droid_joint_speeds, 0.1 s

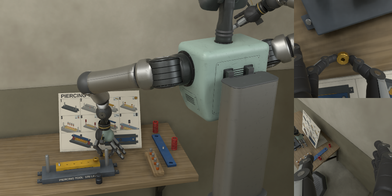R joints 56 132 -24 138 -34 31 -157, 412 -347 631, 71 34 -62, 52 -85 13, 126, tips 0 -75 145, 23 74 147, 0 74 147, -23 74 147. L joints 71 37 -109 73 -55 -6 0, 539 290 20, 1 0 -100, 59 80 0, 21, tips 0 20 144, 23 -92 138, 0 -19 146, -23 -92 138. Torso joints 904. Base. Camera -1102 933 1106, 81 -43 -41, -47 -88 1

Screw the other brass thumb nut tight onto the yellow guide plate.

[0.00, 0.00, 0.00, 0.00, 0.00, 0.00, 0.00, 0.00, 0.000, 0.000, 0.000, 0.000, 0.000, 0.000, 0.000, 0.000, 0.000, 0.000, 0.000, 0.000, 0.13, 0.21, 0.15, 0.28, -0.25, -0.05, 0.36, 0.95, 0.000, 0.000, 0.000, 0.000, 0.013, 0.008, 0.000, 0.000, 0.000, 0.000, 0.010, 0.007, 0.000, 0.000, 0.000, 0.00]
